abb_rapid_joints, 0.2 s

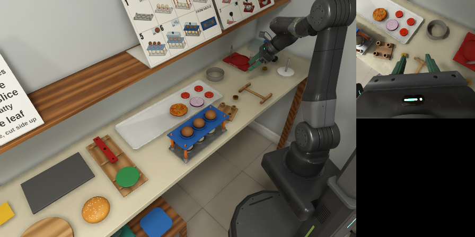R joints 11 28 85 43 60 -90, 568 -11 175, 32 55 -77, 86 -51 0, 52. Torso joints 440. Base. Camera -410 669 935, 69 -19 -70, -32 -95 -5
MoveAbsJ [10.9,27.8,84.8,43.4,60.4,-90.1], vmax, fine, tool0;
g_MoveTo 52.0;
Set_torso [440.1];
Set_base [0.0,0.0,0.0];

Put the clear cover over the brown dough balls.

MoveAbsJ [14.3,32.2,78.9,43.5,60.5,-88.5], vmax, fine, tool0;
Set_base [-0.1,0.2,0.0];
